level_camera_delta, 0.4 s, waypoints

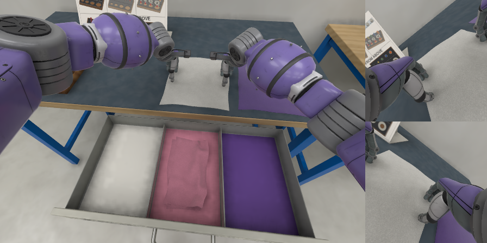R 166 437 527, 0 100 0, 12 0 99, 45, tips 15 17 125, 21 76 125, 4 77 125, -13 77 122. L -38 437 553, 0 100 0, -12 0 -99, 44, tips 15 -17 124, 21 -77 125, 4 -76 125, -12 -77 122. Base. Head 6 54. Camera 1278, 0 81 58, 100 0 0

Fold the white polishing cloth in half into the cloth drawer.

R500506500500500500499t500500500i500500500m500500500r500500500 L500506500t500500500i500500500m500500500r500500500 B500501500
